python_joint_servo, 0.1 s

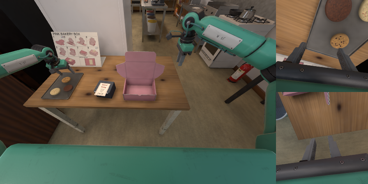R joints 96 41 -83 90 -87 104 -40, 634 -242 249, -1 -6 -100, 100 -1 -1, 30. L joints 98 64 -109 75 -90 64 -156, 686 569 105, 28 5 -96, -21 98 -1, 80. Torso joints 593. Base. Camera 132 3 577, 62 1 -78, 2 -100 0
right.servo_j([1.675, 0.715, -1.448, 1.578, -1.520, 1.809, -0.696])
right.gripper.move(0.030)
left.servo_j([1.713, 1.115, -1.906, 1.310, -1.567, 1.119, -2.720])
left.gripper.move(0.080)
torso.move(0.593)
base.move(0.000, 0.000, 0.000)

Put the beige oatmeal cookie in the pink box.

left.servo_j([1.659, 1.084, -1.892, 1.161, -1.515, 1.107, -2.820])
left.gripper.move(0.084)
